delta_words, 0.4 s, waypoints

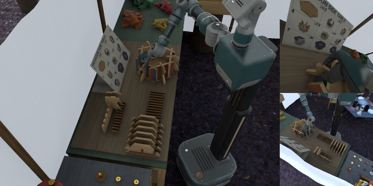R -21 1245 1241, -1 100 3, -77 -3 63, 23, tips 14 28 125, 24 66 126, 6 66 126, -10 41 63, -22 40 56. Base. Camera 2191, -3 78 63, 100 4 0

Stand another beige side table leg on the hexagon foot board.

R left 19 up 53 near 27 tipnear 1 ccw 12 open 1t500499500i500501500m500501500r500500503l500500501 B500500500
